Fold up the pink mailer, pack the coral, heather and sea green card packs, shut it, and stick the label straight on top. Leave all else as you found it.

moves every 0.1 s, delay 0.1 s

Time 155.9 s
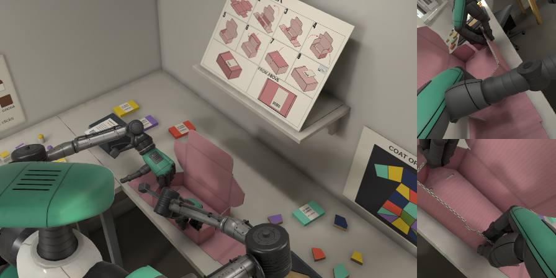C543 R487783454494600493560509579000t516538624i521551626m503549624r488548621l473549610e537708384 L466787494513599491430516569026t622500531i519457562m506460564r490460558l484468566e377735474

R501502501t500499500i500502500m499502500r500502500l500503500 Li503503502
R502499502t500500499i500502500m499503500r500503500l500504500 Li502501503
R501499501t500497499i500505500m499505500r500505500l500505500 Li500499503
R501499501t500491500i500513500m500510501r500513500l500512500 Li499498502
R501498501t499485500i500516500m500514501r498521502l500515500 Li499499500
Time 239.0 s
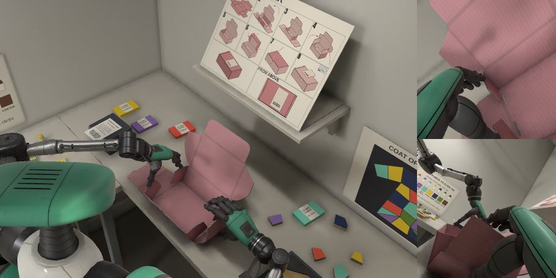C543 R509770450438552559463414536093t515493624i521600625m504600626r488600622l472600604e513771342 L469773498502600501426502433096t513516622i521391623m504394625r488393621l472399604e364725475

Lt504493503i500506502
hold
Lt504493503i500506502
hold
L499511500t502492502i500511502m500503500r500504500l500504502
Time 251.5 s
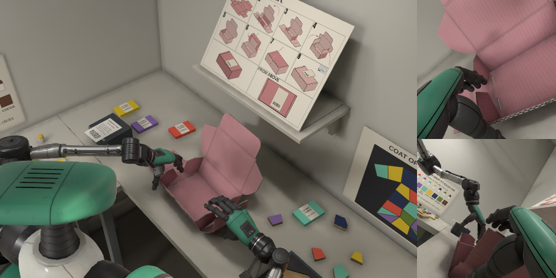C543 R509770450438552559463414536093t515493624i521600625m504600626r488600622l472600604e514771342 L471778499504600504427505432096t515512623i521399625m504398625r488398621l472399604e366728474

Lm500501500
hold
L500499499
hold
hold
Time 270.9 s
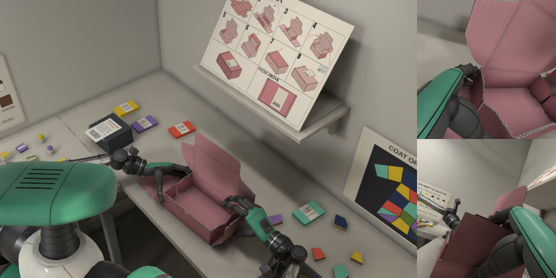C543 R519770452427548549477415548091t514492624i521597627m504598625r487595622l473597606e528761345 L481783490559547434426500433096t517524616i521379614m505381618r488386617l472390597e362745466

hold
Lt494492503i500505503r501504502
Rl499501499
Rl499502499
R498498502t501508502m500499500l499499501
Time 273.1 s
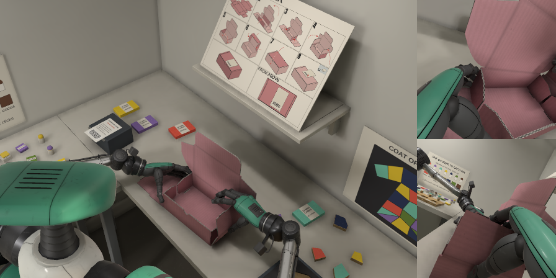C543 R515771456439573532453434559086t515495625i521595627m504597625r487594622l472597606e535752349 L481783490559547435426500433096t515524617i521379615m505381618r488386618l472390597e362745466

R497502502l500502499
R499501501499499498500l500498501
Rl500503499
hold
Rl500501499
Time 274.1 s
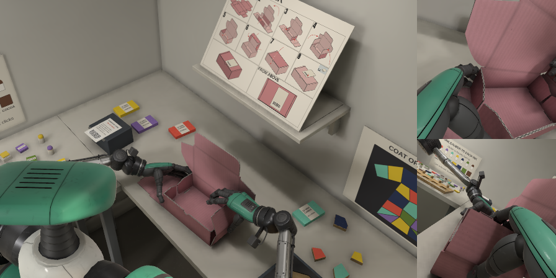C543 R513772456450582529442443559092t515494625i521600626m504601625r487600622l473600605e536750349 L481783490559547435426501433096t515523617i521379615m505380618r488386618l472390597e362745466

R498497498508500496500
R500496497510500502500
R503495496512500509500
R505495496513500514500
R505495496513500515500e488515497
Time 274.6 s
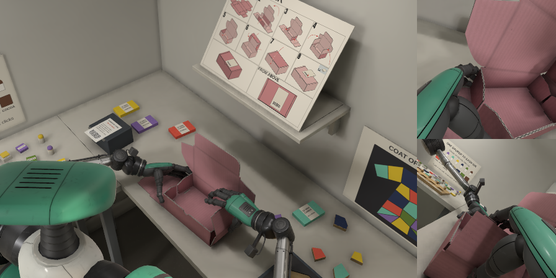C543 R512770455450576542442435549096t515490624i521603625m504603625r487603622l472601604e534753345 L481783490559547434425501433096t515523617i521379615m505380618r488386618l472390597e362745466

R504495497512500515500
R501495499511500514500
R498496503508500510500t499502501
R494497506505500506500t499504501 Lt499494502m499507502
R494498506
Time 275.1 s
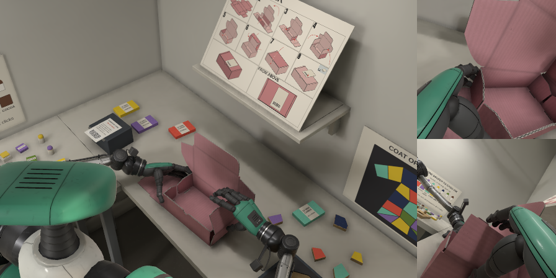C543 R513766455435551556461414533096t516487623i521603625m504603625r487603622l472601604e528761346 L481783490559547434425501433096t515523617i521379615m505380618r488386618l472390597e362745466

R495500504t499506502
Rt499507502
R498500502
Rt499508502
Rt499508502
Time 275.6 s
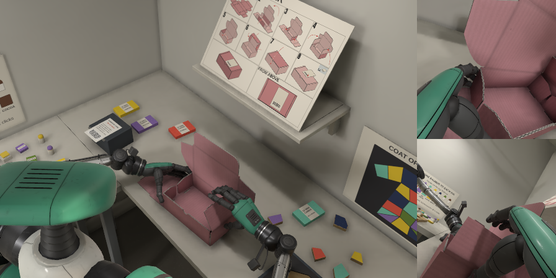C543 R512766456434550556462414533096t515488623i521603625m504603625r487603622l472601604e527761346 L481783490559547434425501434096t514523617i521379614m504380618r488386618l472390597e362745466

Rt499508502
R499500500502499502500t499506502i500494500m500495500r500496500l500496502
R503501497506499506500t500505501i500488500m500490500r500490500l500491504
R505502495509500510500t500504501i500488500m500488500r500489500l500489504
R505503495509500511500i500489500m500488500r500489500l500489503
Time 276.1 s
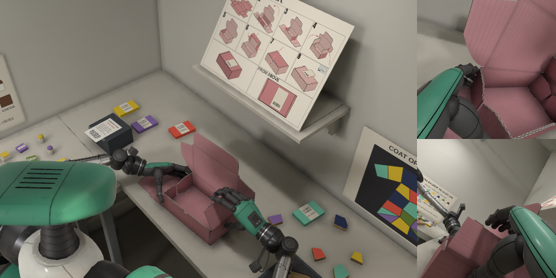C543 R514766455431542559468409527087t515490624i521591625m504594625r487594622l473591609e525763347 L481783490559547434425501433096t515523617i521379614m504380618r488386618l472390597e362745466

R504504496508500509500i500495500m500489500r500489500l500495501e483513509
R502503498505499506500t500502501i500495500m500495500r500496500l499500499e485511509
R500504499t500504501i501500500m500500499r500495500l499502498
R500503500t500515503i500495500m500499500e493505505
R499504500t500532502i500487499m500494499
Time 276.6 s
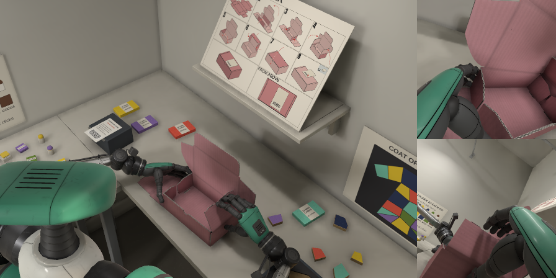C543 R515767453428531562476405520076t515494625i521584625m504585625r487584622l473584610e519767350 L481783490559547434425501434096t515523617i521379614m504380618r488386618l472390597e362745466

R499503501499500499500t502547498i499479497m500489498
R497503502497500497500t503547492i499478496m500487498
R497502502497499496500t503536488m500490498 Lt501494502r501502501
R496503503497499496500t499485500i501512503m500502502r500494500l500494500 Lm498509503r500498499
R496502503496500496500t498464503i501525503m500511502r500499500l500499500
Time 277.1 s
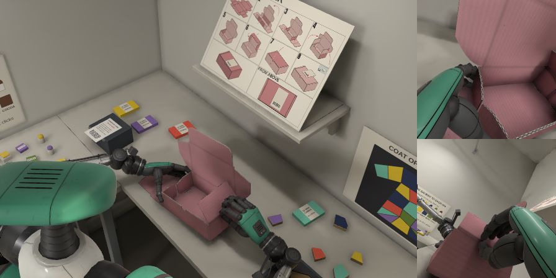C543 R516768453429536561472407523005t517545619i520559622m504570623r487582622l473584609e520767349 L481783490559547434425501434096t514523617i520377613m505379618r488389619l472390597e362745466

R496501503496500497500t497456504i501525502m500511502r500502500l500502500
Rt498469499i500509500 Lr502502501
Rt499482498i500499500
R499500500t500501500i500497500
Rt500513502
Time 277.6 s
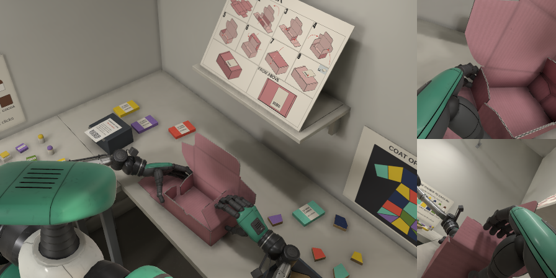C543 R515769454430540559469409527073t514495622i521583625m504582625r487583622l472585609e521767349 L481783490559547434425501434096t516523617i521378614m504379618r487388619l472390597e362745466

Rt501514502 Lt499494502r501500500
Rt501510501
Rt501508500
Rt501507500
Rt501507500
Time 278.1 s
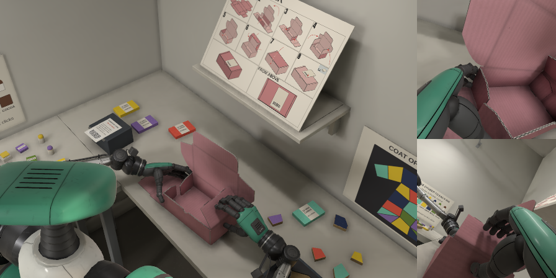C543 R515769454431541559469409527059t515509624i521582625m504582625r487583622l472585609e521767348 L481783490559547434425501434096t515523617i521378614m504379618r487388619l472390597e362745466

R499501501500500499500t500505500i500497500m500497500r500497500l500496500
R498504502496500495500t500506500i500495500m500495500r500495500l500494500
R497507503492500490500i500495500m500495500r500495500l500494500
R496508503489500486500i500496500m500496500r500496500
R496507504488500485500t500505500
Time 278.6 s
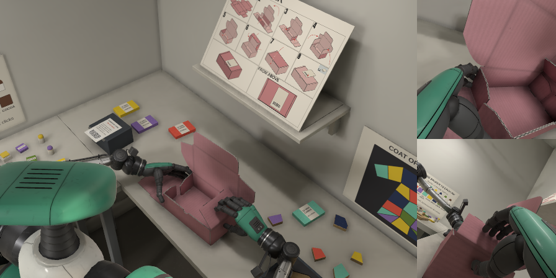C543 R514772454435551556461414533051t515512624i521577625m504578625r487578622l473579609e522765347 L481783490559547434425501434096t515523617i521378614m504379618r487388619l472390597e362745466

R495505504487499485500t500501500i499500500m500499500r500498500l500499500
R495503504487499485500t500507500i500497500m500499500r500495500l500496500
R495503504487499484500t500508500i500496500m500498500l500495500
R495503504487499484500m500497500r500495500l500495500
R494504505487499484500t500506499i500497499m500497499
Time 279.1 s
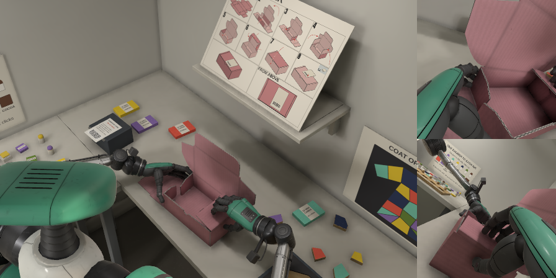C543 R513775455452578540440437550043t516517625i521574625m504576625r487572622l473574609e530758347 L481783490559547434425501434096t515523617i521378614m504379618r487388619l472390597e362745466

R494504505487499485500m500498500e514481509
R494505505487499484500i500499500e512482512
R494506504487499484500
R493507504487499485500t499504500
R493508504488499486500
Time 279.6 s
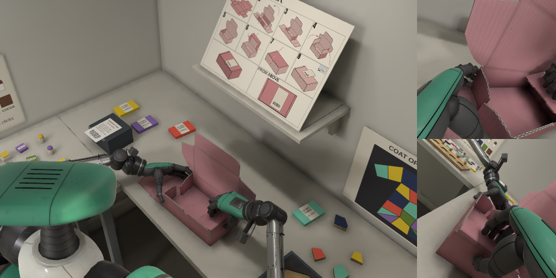C543 R512777456476595520426469559039t516518624i521572625m504573625r487570622l473572609e536749352 L481783490559547434425501434096t515523617i521378614m504379618r487388618l472390597e362745466

R495508504491499489500t499502500
R497508502494499493500t499502500i500501500m500501500
R498506501t499502500i500502500
Rt500501500
R499502501500500500500
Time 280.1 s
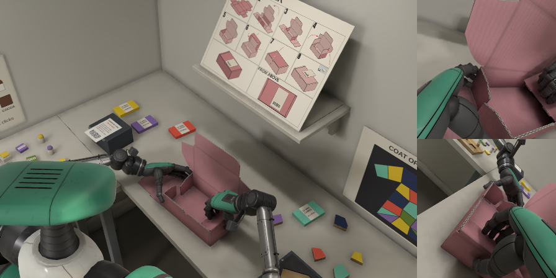C543 R511780456489599508422486561043t515516624i521573625m504574625r487570622l473572609e537746358 L481783490559547434425501434096t515523617i521378614m504379618r487388618l472390597e362745466

Rm500501500
Rt500501500
R500502499500500500500t500508499i500498500m500499500
R501503498499500499500
R501504497t500509499i500497500m500497500r500498500l500499500
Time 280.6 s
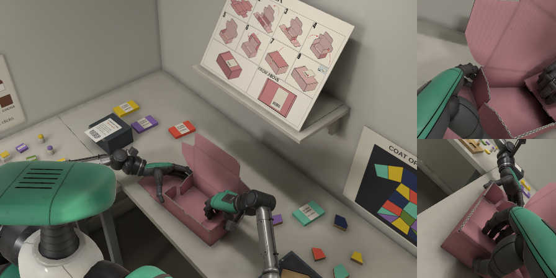C543 R511780456490599508422487562043t515516624i521574625m504575625r487570622l473572609e537746358 L481783490559547434425501434096t515523617i521378614m504379618r487388618l472390597e362745466

R501504497498500498500i500496500m500497500l500498500
R502505497498500498500i500495500m500496500r500498500
R502504497498500498500i500494499m500496499r500498500l500498500
R502504497498501499500
R502504497498501498500t501504500i500494499m500497499r500498500l500498500
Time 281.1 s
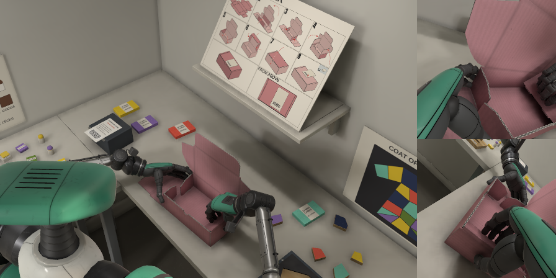C543 R512782455494600506422491562035t515522624i521572625m504571625r488567622l472570609e538745357 L481783490559547434425501434096t515523617i521378614m504379618r487388618l472390597e362745466

R503503497l500498500
R502502497499500498500r500498500l500498500
R502502498499500499500t500503499i500494499m500498500l500498500
Rt500504499i500495499r500498500l500498500
R501502499499500499500l500498500
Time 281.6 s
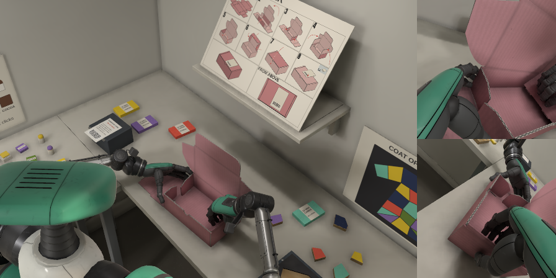C543 R513783454496600503423495563027t516526623i521569625m504568624r487565622l472567609e538745357 L481783490559547434425501434096t516523617i521378614m504379618r488388619l472390597e362745466

R500504499498500498500i500496500m500498500r500498500
R500506500498500497500t500502500
R500507500498500497500t500502500i500496500l500499500
R501508499497500497500t500504500i500496499m500499500r500498500
R501509499497500497500t500505499i500495499m500498500r500498499l500498500
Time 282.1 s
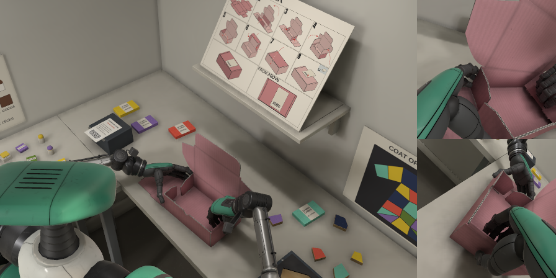C543 R513785454500600501423499563024t516528623i521567625m504566624r487563622l472565609e538745358 L481783490559547434425501434096t515523617i521378614m504379618r488388619l472390597e362745466

R501509499t500506499i500495499r500498499
R501508499498500498500t500507499i500495499m500498500
Rt500508498i500494499
Rt500508498m500498500
Rt500509498i500494499
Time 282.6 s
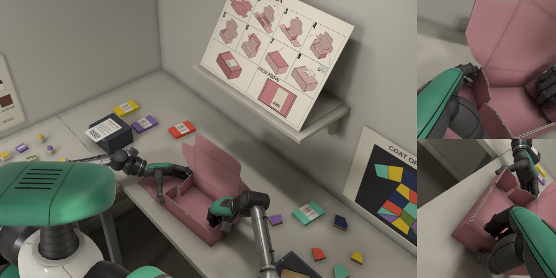C543 R514786454503600499423503563021t516529623i521565625m504565624r487562621l472563609e538745359 L481783490559547434425501434096t515523617i521378614m504379618r488388619l472390597e363745466

Rt501510497i500493498
Rt501511497m500498499 Lt498494502i498506503m499510502
Rt501512496i499492498
R501506499t501513496m500497499
Rt501516495i500490498m500495499r500499500l500499500
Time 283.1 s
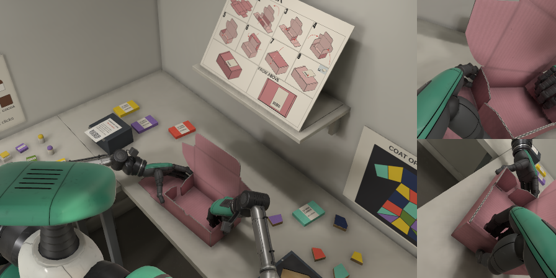C543 R514786453503600499423503563019t516530623i521565624m504564624r487562621l472563609e538745359 L481783490559547434425501434096t515523617i521378614m504379617r487388619l472390597e363745466

R501503499
R501500499t501517495i500488497r500498500l500499500
R501498499t501519494i499487496m501494498l500499500
R500498499t502520493i499486496m501493498r500497499l500498500
R500498500t502521493i499484496m500492498
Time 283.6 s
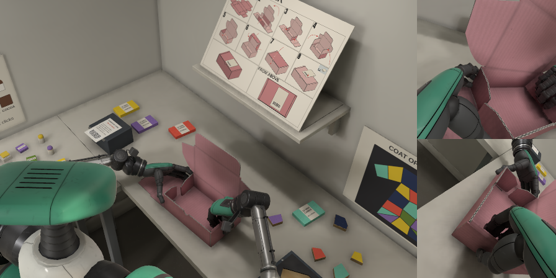C543 R514785453503600498423503563018t516532623i521565625m504564625r487561622l472562609e538745359 L481783490559547434425501434096t515523617i521378614m505379618r488388619l472390597e362745466

Rt502522492i499484495
R501499500t502524491i499483495m500491497r501497499l500498500
Rt502526490i500482494m501490496
hold
Rt503527489i500481493m501490496
